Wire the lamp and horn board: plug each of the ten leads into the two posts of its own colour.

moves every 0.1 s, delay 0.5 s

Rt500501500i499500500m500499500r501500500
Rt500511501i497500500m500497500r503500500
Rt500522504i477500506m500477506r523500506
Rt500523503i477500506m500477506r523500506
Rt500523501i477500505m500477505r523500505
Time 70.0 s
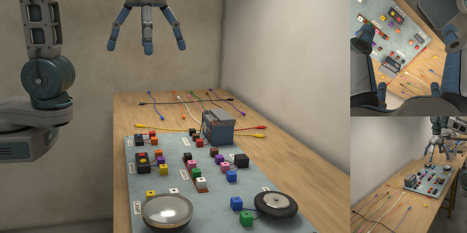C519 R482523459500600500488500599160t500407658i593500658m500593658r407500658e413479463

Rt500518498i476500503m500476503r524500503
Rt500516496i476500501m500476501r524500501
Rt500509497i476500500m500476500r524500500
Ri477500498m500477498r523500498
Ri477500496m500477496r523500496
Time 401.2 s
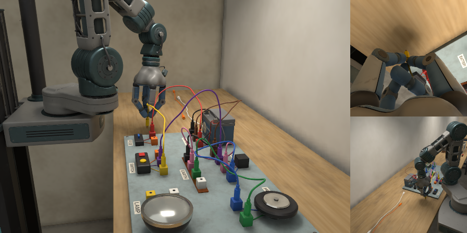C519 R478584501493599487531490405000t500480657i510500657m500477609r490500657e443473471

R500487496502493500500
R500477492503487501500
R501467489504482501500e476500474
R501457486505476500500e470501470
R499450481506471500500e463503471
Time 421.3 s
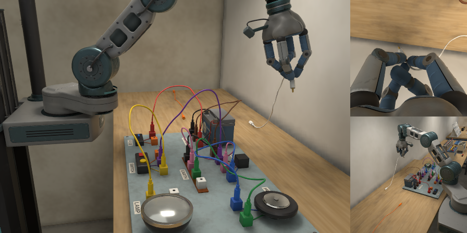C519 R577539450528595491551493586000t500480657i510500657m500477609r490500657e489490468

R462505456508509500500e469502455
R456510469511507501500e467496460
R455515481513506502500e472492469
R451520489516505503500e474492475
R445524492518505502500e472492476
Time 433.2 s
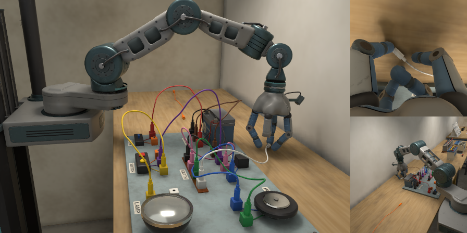C519 R571596464495599491456489411009t500449657i522500657m500477609r477500658e507505480

Rt500498501i491500500r510500500
Rt500499501i491500499r510500498
Ri494500499r507500498
Rt500500501
hold
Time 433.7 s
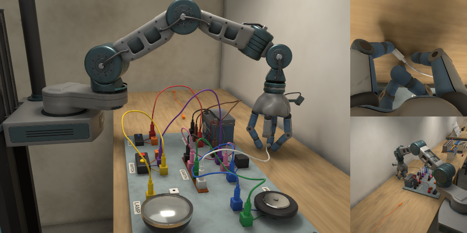C519 R570596464496599491455490411009t500448657i516500657m500477609r483500658e507505479

hold
Rt500500499
hold
Rt500500498
hold
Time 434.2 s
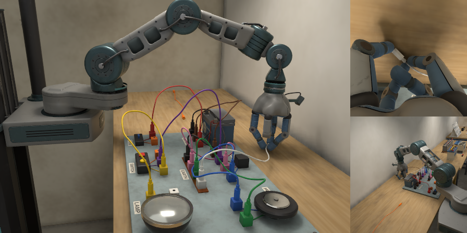C519 R570596464496600491455490411009t500448658i510500657m500477609r490500657e507505479

hold
R500495500t500500501
R500487500t500501503
R500478500
R499473500t500500501
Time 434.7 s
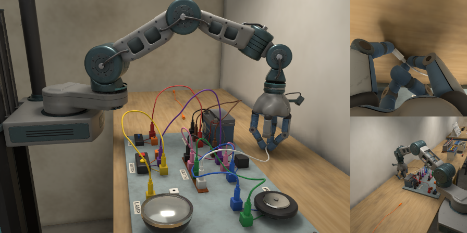C519 R570596464495599491455490411009t500448656i510500657m500477609r490500657e507505479

R500476500500499500500t500500499
R500482500
R500491500
hold
hold
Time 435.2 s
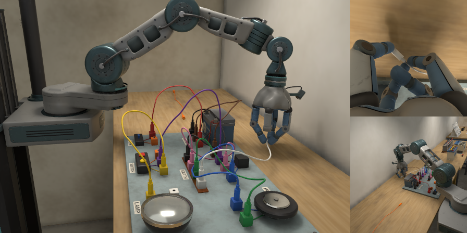C519 R570588464495599491456490411009t500449659i510500657m500477609r490500657e506502480

R500500501
hold
hold
hold
hold
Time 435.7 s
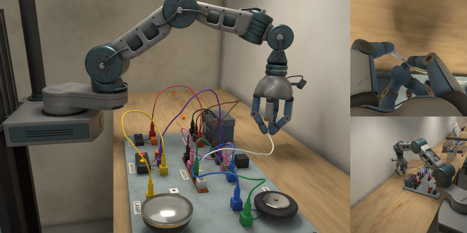C519 R570584463495599491456490411009t500449658i510500657m500477609r490500657e505501481

Rt500522501
Rt500519502
Rt500519502
Rt500520498
hold
Rt500520494
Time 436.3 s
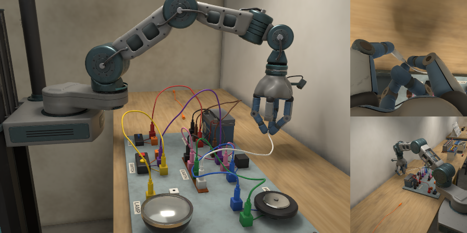C519 R570584464495599491456489411009t500449658i510500657m500477609r490500657e505501481

Rt500515493
Rt500509495
Rt500499499
Rt500495501
Rt500494502
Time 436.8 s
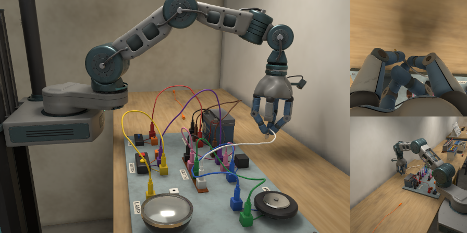C519 R570584464495599491456489411000t500482658i509500657m500477609r490500657e505501481

Rt500495502
hold
hold
hold
hold
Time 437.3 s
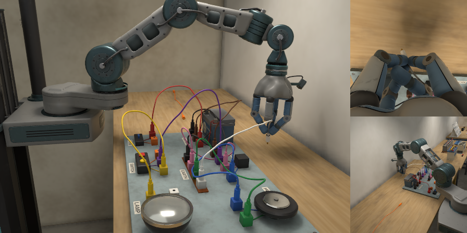C519 R570584464495599491456489411000t500484656i509500657m500477609r490500657e505501481

R500500499
hold
hold
hold
hold
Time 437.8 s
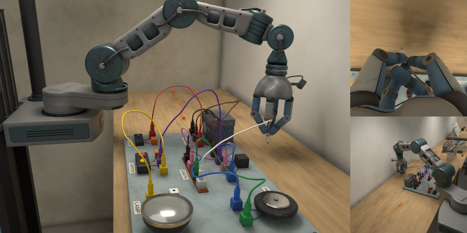C519 R570584464495599491456489411000t500480658i509500657m500477609r490500657e505501481

R498494499500496500500
R496486498501491499500
R493475496502484498500
R490466493502477497500
R488456491502469496500
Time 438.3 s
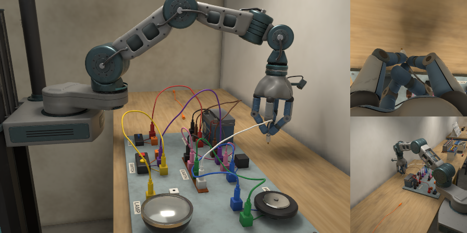C519 R570584463495599491456489411000t500480658i509500657m500477609r490500657e505501481

R485449489501463496500
R480449485500460496500
R475455482499459497500e462480481
R469466476499458500500e463484479
R462477471498458502500e464486479
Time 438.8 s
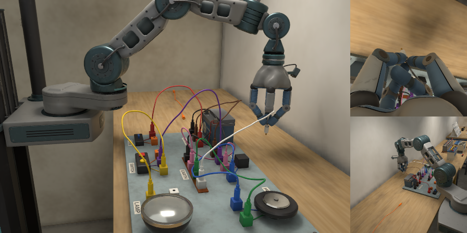C519 R567572461501600492483493402000t500480658i509500657m500477609r490500657e495491477

R457488467498458503500
R453495464498459505500
R452499463498460505500
R452500464498460505500
R451500464498460505500
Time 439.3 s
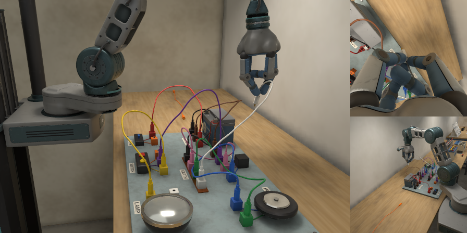C519 R554549452511599496554491417000t500480658i509500657m500477609r490500657e475479468

R452500463499460505500
R453500462500459504500
R456501461502459502500
R464503458505462497500
R474506456508465491500
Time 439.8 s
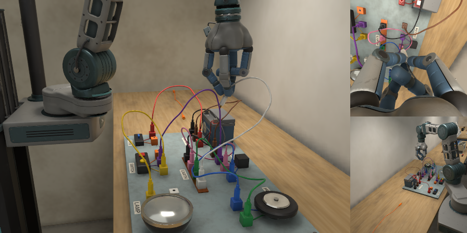C519 R529547433506600498597494477000t500480658i509500657m500477609r490500657e456475459

R482511457510471486500
R486517461512477484500
R490524469513485484500
R492529476512492485500
R495531486509496489500
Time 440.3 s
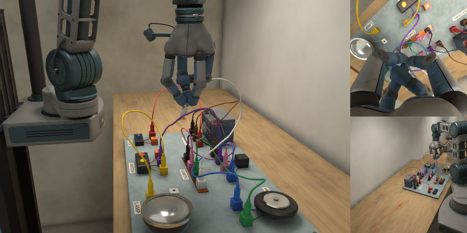C519 R507548412506600505588492547000t500480658i509500657m500477609r490500657e444476446

R498531493505498494500
R501532498502500498500
R500530499
R499524500
R500517500
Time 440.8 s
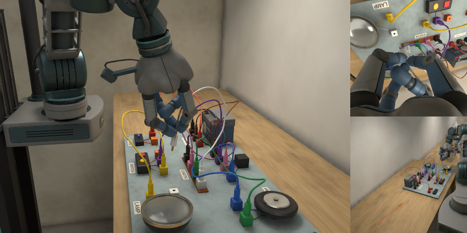C519 R501559396527592529563460567000t500480658i509500657m500477609r490500657e441485422

R501509500
hold
R500499500500500500500
hold
R500500500
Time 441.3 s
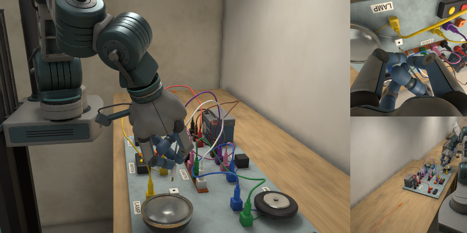C519 R501574395529590533561456566000t500480658i509500657m500477609r490500657e442487420

hold
hold
hold
R501503502
R502506504
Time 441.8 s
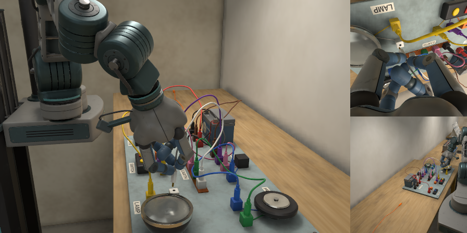C519 R501575395529590533561456566000t500480658i509500657m500477609r490500657e442488419

R502507504
R501507503
R500506501
R500505500
R500503500
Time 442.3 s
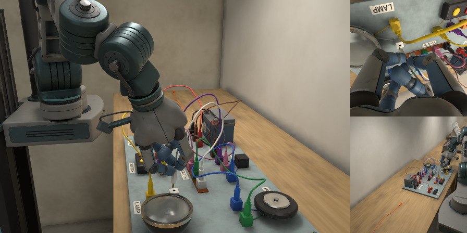C519 R501577395529590533561456566000t500480658i509500657m500477609r490500657e442488420

hold
hold
R499502499502500499500
R498502498503500497500
R496502496505500495500
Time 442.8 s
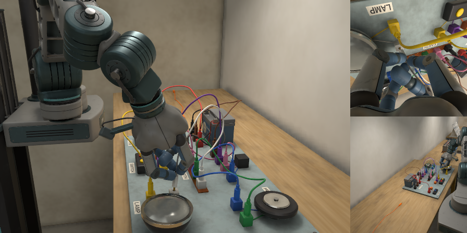C519 R502579396529590533561456566000t500480658i509500657m500477609r490500657e443488420

R495502496507500494500
R496504496506501495500
R498506497504501497500r503500499
R500509499r505500498
R500512500i498500499r506500497
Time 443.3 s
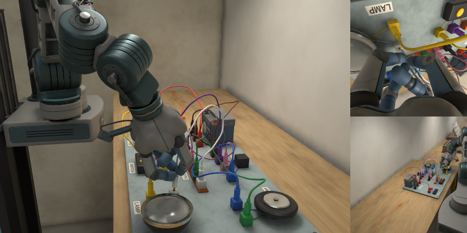C519 R501579396533587536559451565000t500480658i509500657m500477609r490500657e441490417

R500513500501500500500i497500499r508500497
R500515500i495500498r509500496
R501516500i491500497
R500513501i487500494r510500495
R499511501i484500492r511500494
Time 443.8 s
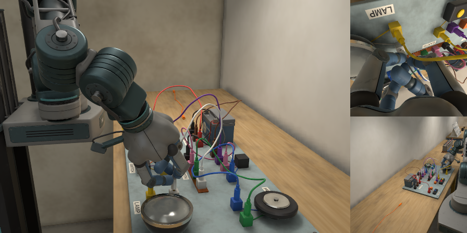C519 R500581394538583541556444561000t500480658i510500657m500477609r491500656e440493412

Rt500500499i483500491r512500494
hold
hold
Rt500501501i496500498r502500499
Ri509500500r491500500
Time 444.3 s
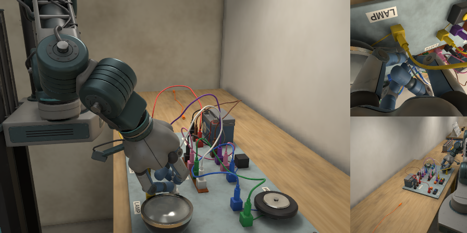C519 R500584394539583541555444561000t500480658i511500658m500477609r491500657e440495411

R499510500r491500500
Ri509500500r491500500
Ri509500499r491500499
Rt500497501i505500500r493500500
Rt500495501i501500500r497500500
Rt500493501
Rt500491501
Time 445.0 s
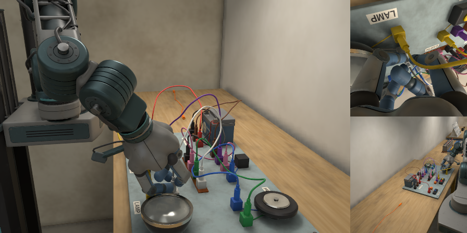C519 R500587394538583542556444561000t500482657i517500658m500477609r484500657e440496410

Rt500491502r501500500
Rt500491503
Rt500492504
Rt500493505
Rt500494506
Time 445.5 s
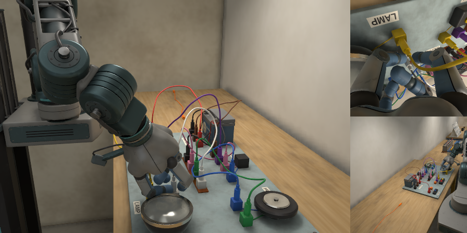C519 R500587395538583542556444561000t500481657i522500657m500477609r478500656e441495410

Rt500495505
hold
Rt500493502
Rt500492501
R501502500t500490499
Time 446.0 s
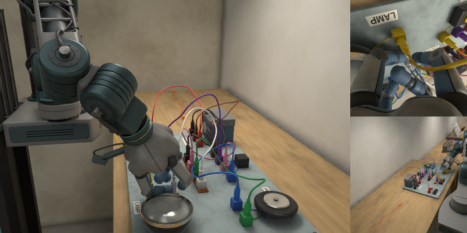C519 R500586395538583541556444561000t500480658i521500657m500477609r478500656e441495410

R499496498499500499500t500490498
R494489494498501498500t500491498
R489478489497501497500t500498499i500500501
R485468484495502496500t500505500r500500501e478488506
R481459480493502495500t500507501
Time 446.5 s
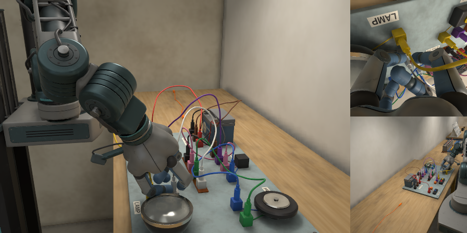C519 R500586394538583541556444561000t500480658i521500657m500477609r478500656e441495410

R480451480492502495500t500506501
R487445487488499501500i500500499
R495443500484496508500
R502447520483494512500t500501500
R506457537484492513500i501500500
